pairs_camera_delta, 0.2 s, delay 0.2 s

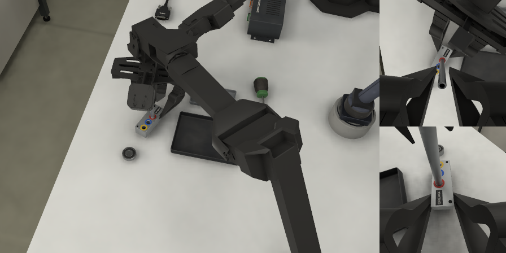R -78 -38 1042, -38 88 27, -85 -45 26, 29. L -84 -63 960, -3 54 84, 99 11 -4, 20. Camera 1777, 3 -54 -84

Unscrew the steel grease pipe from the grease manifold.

R: position x=+0 y=+0 z=+0 grip=-5 | L: position x=+0 y=+0 z=-1 rotation rx=-1.3 ry=+25.9 rz=+41.3
